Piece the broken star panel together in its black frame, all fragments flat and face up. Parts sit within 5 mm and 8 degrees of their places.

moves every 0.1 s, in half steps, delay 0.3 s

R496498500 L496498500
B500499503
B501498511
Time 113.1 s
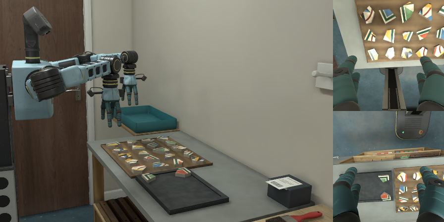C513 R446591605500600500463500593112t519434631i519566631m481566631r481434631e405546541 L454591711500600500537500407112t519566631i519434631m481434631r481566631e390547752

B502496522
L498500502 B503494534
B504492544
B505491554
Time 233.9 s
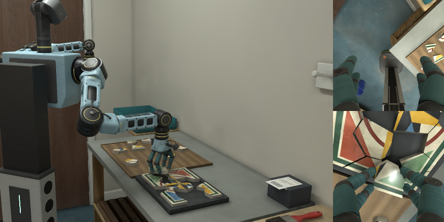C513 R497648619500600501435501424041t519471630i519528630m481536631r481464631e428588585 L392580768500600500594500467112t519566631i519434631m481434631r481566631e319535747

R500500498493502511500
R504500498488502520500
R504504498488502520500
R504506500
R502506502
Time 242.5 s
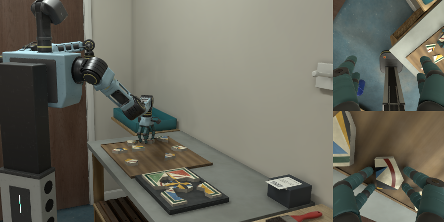C513 R475654748500600500452500412053t519465631i519535631m481534631r481466631e462593672 L392580768500600500594500467112t519566631i519434631m481434631r481566631e319535747

Rt500501500i500498500m500498500r500502500
Rt500504499i500492498m500492498r500507498
Rt500508498i500486496m500485496r500514496
R500494498t500510497i500483495m500482495r500517495
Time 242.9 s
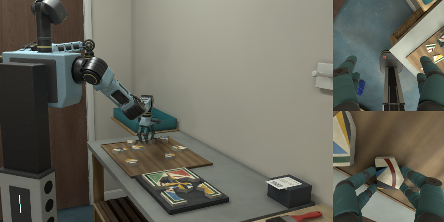C513 R475654748500600500452500412041t519471631i519529631m481529631r481471631e462593672 L392580768500600500594500467112t519566631i519434631m481434631r481566631e319535747

R500478498t500510498
R500462496r500516496
R500456484500506500500
R504460465500512500500e530494468
R512470430500526500500
R520480397500538500500
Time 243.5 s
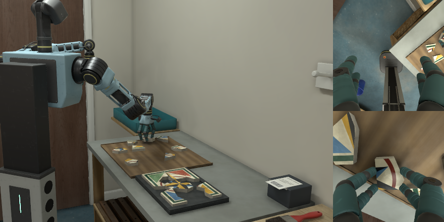C513 R475651748500600500452500412039t519472630i519528631m481528631r481472631e463593672 L392580768500600500594500467112t519566631i519434631m481434631r481566631e319535747

R528490362500550500500
R532494343498558500500
R534498331498562502500e528492344
R534498329498564502500e517480341
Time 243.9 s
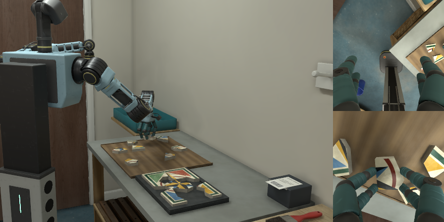C513 R477646736500600501439501421039t519472630i519528631m481528631r481472631e469593662 L392580768500600500594500467112t519566631i519434631m481434631r481566631e319535747

R534500329498564500500e505468340
R534498329498564500500e492460346
R532498331498562500500e468462353
R532498331498564500500e443474362
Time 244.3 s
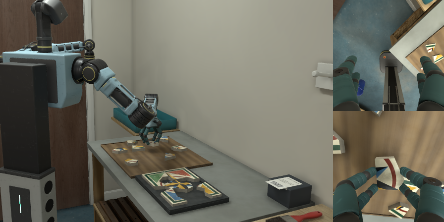C513 R483646709500600501415500447039t519472630i519528631m481528631r481472631e474593635 L392579768500600500594500467112t519566631i519434631m481434631r481566631e319535747

R534498329496564500500e419484375
R536498327496564500500e398498389
R538498324496564498500e388500407
R536500325496564498500
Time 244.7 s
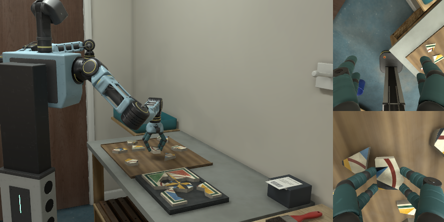C513 R488646681499600502402500481039t519472630i519528631m481528631r481472631e469587609 L392579768500600500594500467112t519566631i519434631m481434631r481566631e319535747

R536500325496566498500e392496440
R536500325496566498500e399502460
R536500325496566498500e403518481
R532504327498564500500e420516491
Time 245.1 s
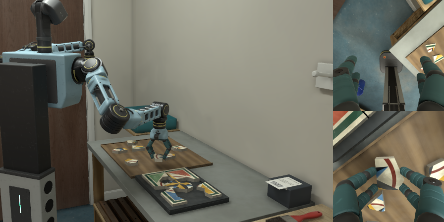C513 R495645652499600501402499518039t519472630i519528631m481528631r481472631e451587591 L392579768500600500594500467112t519566631i519434631m481434631r481566631e319535747

R529508337498560500500e443510495
R525510354498554500500
R519510387496540498500
R513510422498528498500
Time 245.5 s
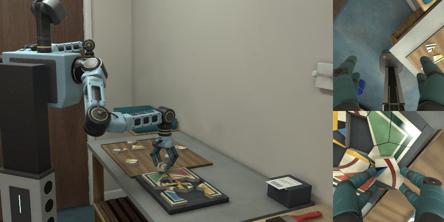C513 R501646624500600501415499553039t519472630i519528631m481528631r481472631e435588586 L392580768500600500594500467112t519566631i519434631m481434631r481566631e319535747

R505506457498516498500
hold
hold
R498498496
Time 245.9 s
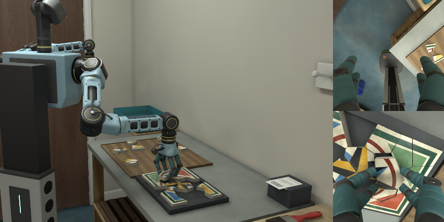C513 R504648606500600501429499570039t519472630i519528631m481528631r481472631e430588586 L392579768500600500594500467112t519566631i519434631m481434631r481566631e319535747

hold
hold
R498502500491498509500
R498504502484496516500
R498506502486496516500
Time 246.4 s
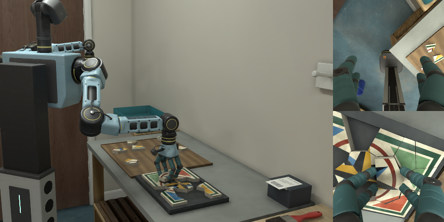C513 R504648605500600500431500572039t519472630i519528631m481528631r481472631e430588585 L392580768500600500594500467112t519566631i519434631m481434631r481566631e319535747

R498508502
R500506502
R502502504
hold
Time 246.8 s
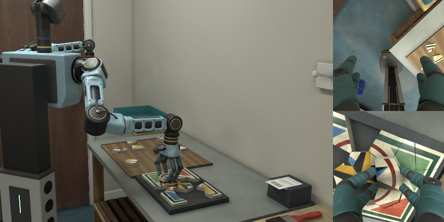C513 R504649605493600493429500571039t519472630i519528631m481528631r481472631e435587586 L392580768500600500594500467112t519566631i519434631m481434631r481566631e319535747

hold
R498496498
R496492496
R493492495507500491500
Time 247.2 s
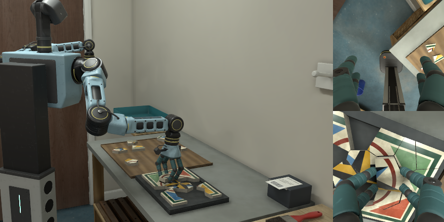C513 R505649605492599493429499571039t519472630i519528631m481528631r481472631e436587586 L392579768500600500594500467112t519566631i519434631m481434631r481566631e319535747

R491494493514500484500
R491496495514500484500
hold
hold
